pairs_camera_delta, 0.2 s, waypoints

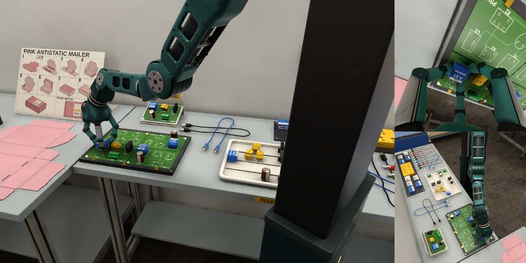R -330 38 961, 1 87 49, 97 12 -23, 36, tips 0 -26 152, 24 14 152, -22 13 152. Base. Camera 534, -1 -87 -49

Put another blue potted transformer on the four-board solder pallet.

position x=+0 y=+0 z=+0 grip=+5 thumb thumb_x=+0 thumb_y=-2 thumb_z=+0 index index_x=+3 index_y=+2 index_z=+0 middle middle_x=-3 middle_y=+1 middle_z=+0 | base forward=+0 left=+0 turn_left=+0.0
